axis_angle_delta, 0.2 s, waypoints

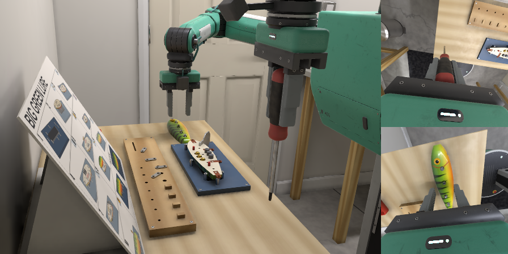R 488 -304 51, 0 1 -100, -100 1 0, 43. L 486 276 230, -1 0 -100, 0 -100 0, 29. Base. Camera 747 725 387, -26 -90 -34, -96 27 3

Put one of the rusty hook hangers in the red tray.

right position: -0.1 2.8 1.6; rotation: -0.27 -0.96 0.05 0.4; gripper: 1.5
left position: 0.0 0.0 0.0; gripper: 1.9
base: 0.0 0.0 0.0
